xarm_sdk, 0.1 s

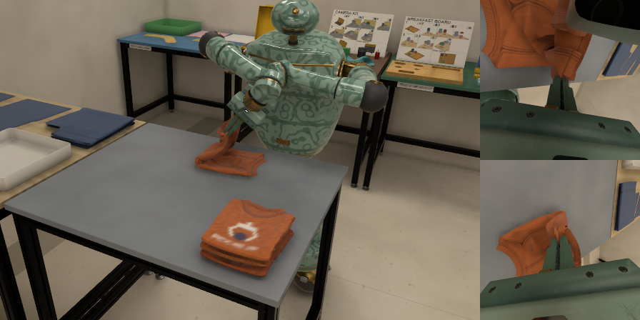R 541 -61 149, 4 -59 -81, 6 -80 59, 4. L 421 -69 151, 5 -59 -80, 7 -80 60, 2. Base. Camera 1673 486 686, -81 -36 -45, -42 91 3
right.set_servo_cartesian([540.9, -60.6, 148.6, 143.7, 0.2, 4.4])
right.set_gripper_position(28)
left.set_servo_cartesian([421.1, -69.1, 150.6, 143.5, 0.0, 4.8])
left.set_gripper_position(17)
base.move(0.0, 0.0, 0.0)

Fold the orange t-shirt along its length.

right.set_servo_cartesian([539.3, -41.5, 127.6, 141.1, 0.3, 4.4])
right.set_gripper_position(0)
left.set_servo_cartesian([419.2, -50.2, 129.5, 141.5, 0.0, 4.8])
left.set_gripper_position(0)
base.move(0.0, -0.1, 0.0)
